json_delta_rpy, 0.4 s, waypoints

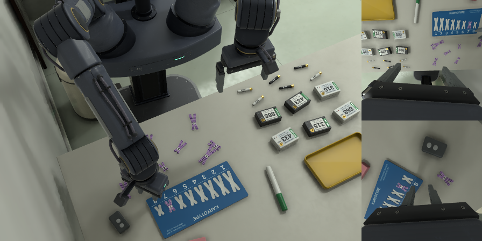R 598 -167 44, 0 0 -100, -71 -70 0, 34. L 476 132 257, 0 0 -100, 0 -100 0, 110. Camera 995 -188 1021, -51 15 -85, 32 95 -2

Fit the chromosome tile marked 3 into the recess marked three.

{"right": {"position": {"x": -45.4, "y": -51.2, "z": -9.4}, "rotation": {"roll": -0.3, "pitch": 0.2, "yaw": 39.9}}, "left": {"position": {"x": 0.0, "y": -0.4, "z": 0.1}, "rotation": {"roll": 0.0, "pitch": -0.1, "yaw": 0.0}}}
